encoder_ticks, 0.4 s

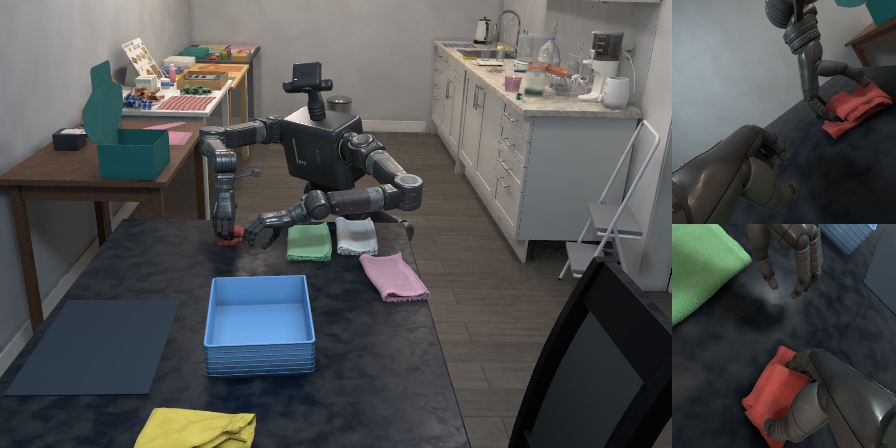R joints 106 2 -90 63 88 -81 19, 568 60 795, -32 -30 -90, 66 61 -44, 65, tips 15 7 125, 21 87 126, 4 88 125, -12 86 122, -27 86 110. L joints 82 66 -73 100 100 -26 -22, 613 238 807, 34 -30 -89, -66 60 -45, 30, tips 15 -24 124, 21 -69 125, 4 -69 125, -12 -69 122, -28 -71 109. Torso joints 133. Base. Camera 1905 1647 1632, -71 -60 -37, -65 76 2
3260,2070,1025,2769,3054,1129,2267,65,15,7,125,21,87,126,4,88,125,-12,86,122,-27,86,110,2985,2801,1217,3185,3191,1751,1798,30,15,-24,124,21,-69,125,4,-69,125,-12,-69,122,-28,-71,109,133,0,0,2048

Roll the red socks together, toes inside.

3256,1986,1034,2611,3059,1122,2191,69,15,5,125,21,89,126,4,89,125,-13,87,122,-27,89,109,2985,2801,1217,3186,3191,1751,1798,30,15,-23,124,21,-69,125,4,-69,125,-12,-69,122,-28,-71,109,133,0,0,2048
